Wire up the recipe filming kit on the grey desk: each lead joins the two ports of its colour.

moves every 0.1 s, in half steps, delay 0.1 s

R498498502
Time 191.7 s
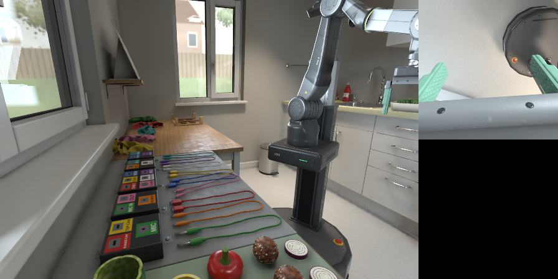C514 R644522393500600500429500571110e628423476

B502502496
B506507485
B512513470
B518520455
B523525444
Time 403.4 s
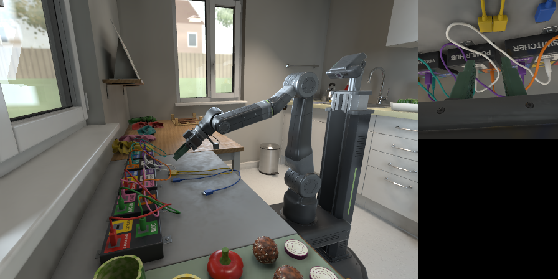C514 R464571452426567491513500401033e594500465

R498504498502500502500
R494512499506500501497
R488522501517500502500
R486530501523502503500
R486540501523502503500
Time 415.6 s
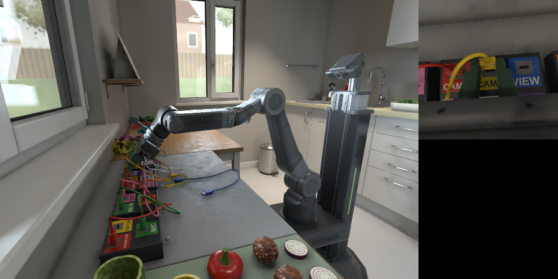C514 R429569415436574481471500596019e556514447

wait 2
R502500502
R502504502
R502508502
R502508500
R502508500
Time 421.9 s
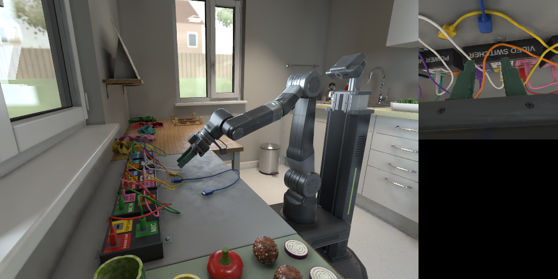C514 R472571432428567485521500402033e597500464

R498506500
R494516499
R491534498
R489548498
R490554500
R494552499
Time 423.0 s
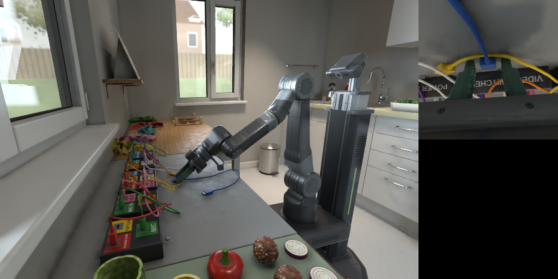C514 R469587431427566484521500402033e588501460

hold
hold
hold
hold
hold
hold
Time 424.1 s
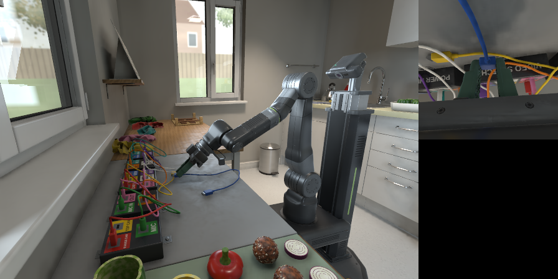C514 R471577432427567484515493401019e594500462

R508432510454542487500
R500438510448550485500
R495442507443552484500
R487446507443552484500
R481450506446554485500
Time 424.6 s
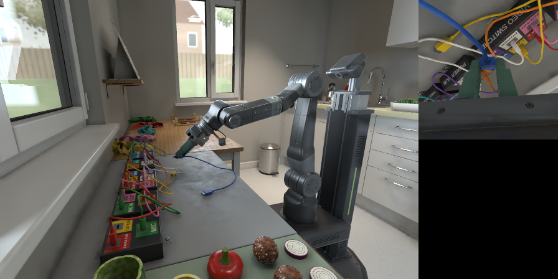C514 R470561434430569483469448420019e599499465

R472456502446554485500
R465462499445554483500
R457466499445554483500
R450472497446554485500
R445478492448554485500
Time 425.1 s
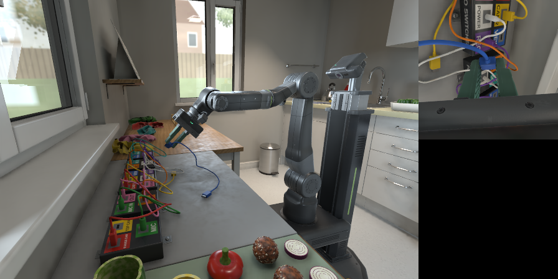C514 R460551434432571482432429480019e590501462

R441482490448552485500
R439486491448552485500
R437492491450554484500
R436498489450554484500
R438504489450554484500
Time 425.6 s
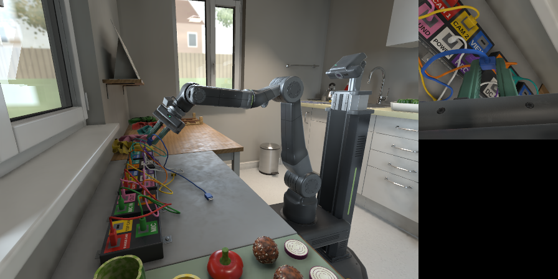C514 R443548431434573482429448547019e573505457

R445512490450554484500
R448522489450556484500
R453536490451554484500
R457550491454550486500
R468562493465538489500
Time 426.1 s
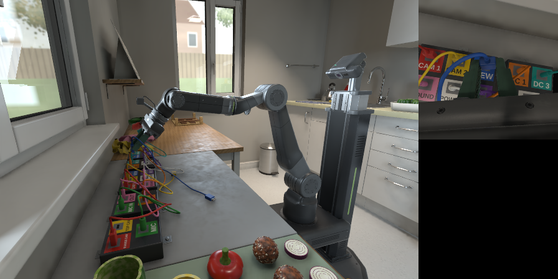C514 R430555429436574481456485589019e561511453

R480564494478524494500
R491552498491512498500
R498536500498504498500
R502516500
hold
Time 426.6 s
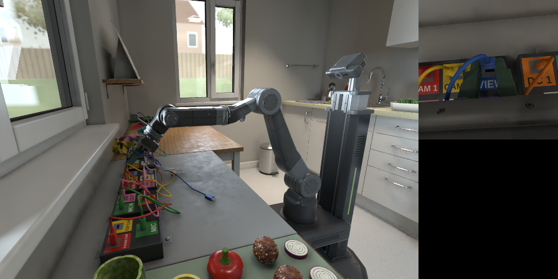C514 R426569428436575481471500596019e554514451

hold
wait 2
R500502502
R500506502
R502508502
R502508502
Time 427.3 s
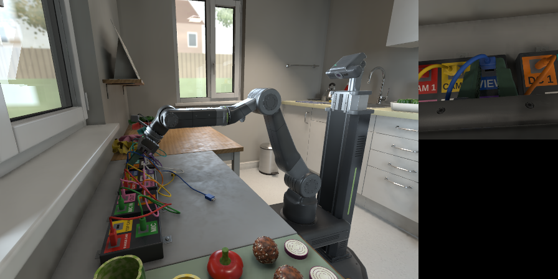C514 R425570428436575481471500596019e554515451

R502508502
R502508502
R502508500
R502510500
R500510500
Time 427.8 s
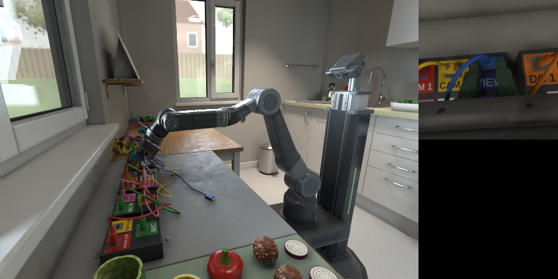C514 R426572428436575481471500596019e554515451

R500512500
R500514500
R500516500
R500520500
R500522500
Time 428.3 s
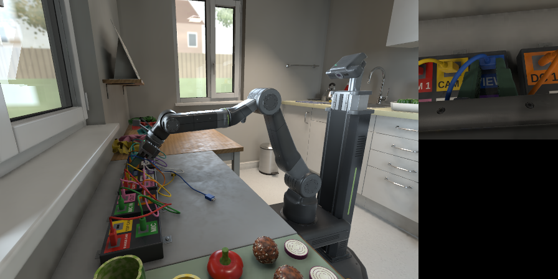C514 R426574428435574480471500596019e554515451

R500524500
R498526500
R500522500
hold
R500522500
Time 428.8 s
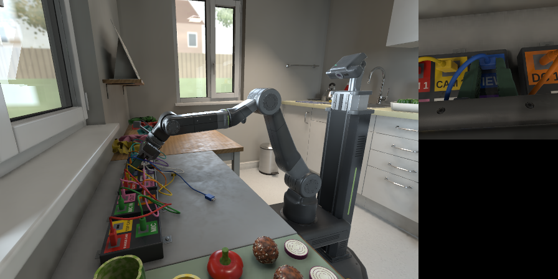C514 R426575428435573480471500596019e554515451

hold
hold
R500510500500500498500
R500500500500500500511
R500498500
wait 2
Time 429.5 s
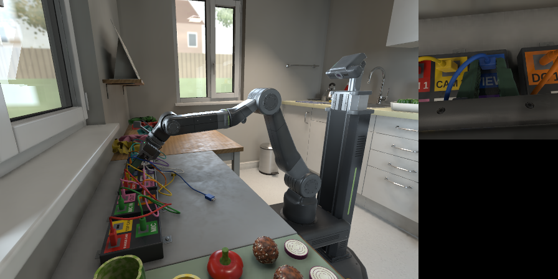C514 R426575428435573480471500596030e554515451

R504496501
R511488504
R520476506
R539456512
R559438516
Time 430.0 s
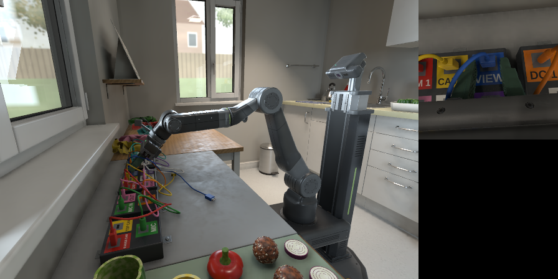C514 R429572429435573480471500596030e559512453

R580420521498500500500
R595416524493500497500
R603426523477502491500
R598444516461506482500
R590460509451508472500
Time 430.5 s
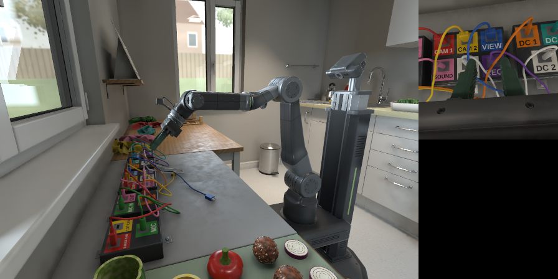C514 R452552434437573472472512595030e583502462

R582468502447506464500
R576476494447506454500
R570482485449508446500
R563492470456508440500
R554500457463506434500
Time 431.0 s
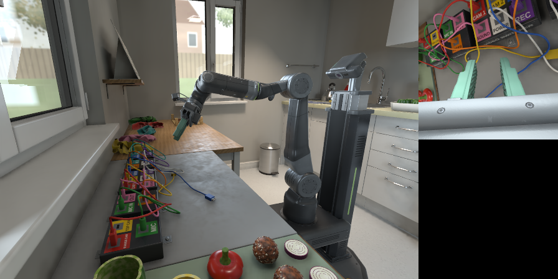C514 R473545433463573442496561579030e588501466

R546512447472506430500
R540518440482506428503
R538524432492506428500
R536528431501506428500
R537532435509506430500
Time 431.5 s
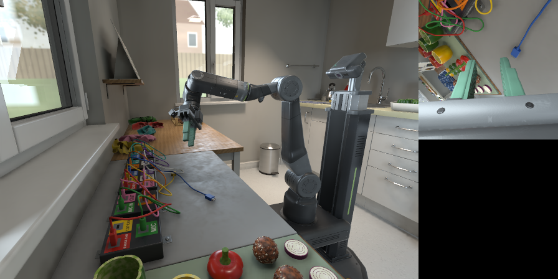C514 R485549418505572431543561567030e574505462

R540534440518506433500
R545540445527506435500
R547548453530504442500
R542556466527504457500
R533560481520504471500
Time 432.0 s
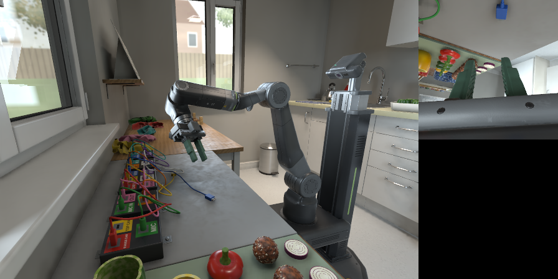C514 R496561403544571446569512571033e562510453

R521550491511502485500
R508536498
R504516499
R502504500
hold
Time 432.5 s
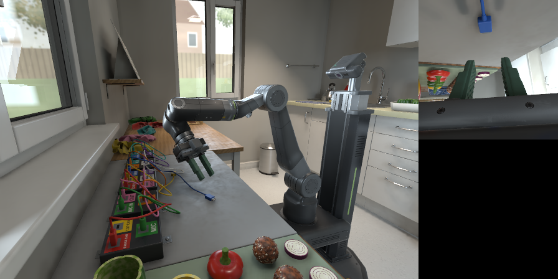C514 R499571401550571450571500571033e560511451

hold
R502506500
R505516497
R509534494
R508548492
R507554494
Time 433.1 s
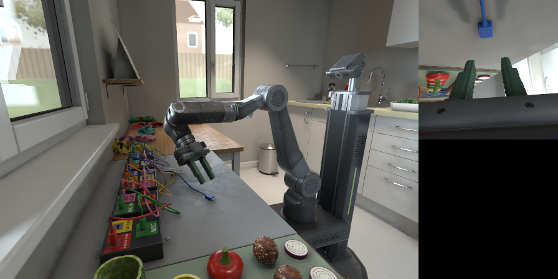C514 R500576400550571450571500571033e560512450

R503552497
R502540500
R502524500
R502510502
R502502502500500500467
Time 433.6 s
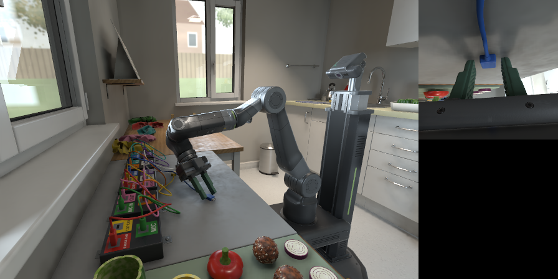C514 R501587399550571450571500571033e558513449

hold
hold
hold
hold
hold
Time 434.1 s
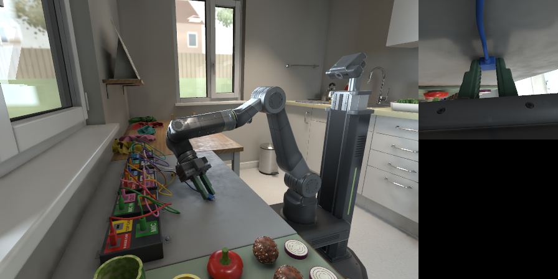C514 R501587400550571450571500571019e558513449

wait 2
R500486500
R500470502
R499448504495500505500
R492428508490498512500
R478418521481498525500
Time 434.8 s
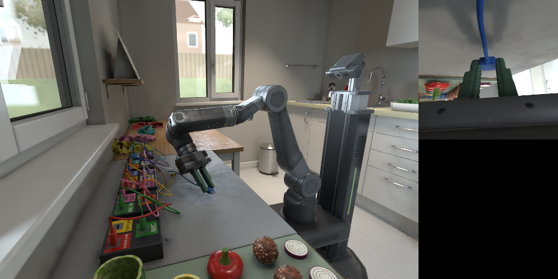C514 R500577400547571448570505571019e561511451

R466418534473496537500
R458430552471496543500
R455442565475496546500
R454452580482496547500
R456460589487496544500
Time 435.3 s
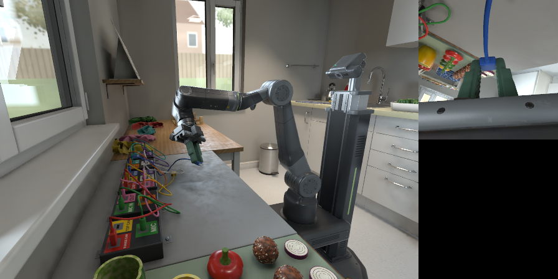C514 R489559415522571433557547568019e569506461

R455468596491498543500
R456472600495498542500
R457474602496498540500
R457478602500496539500
R455480602505496540500
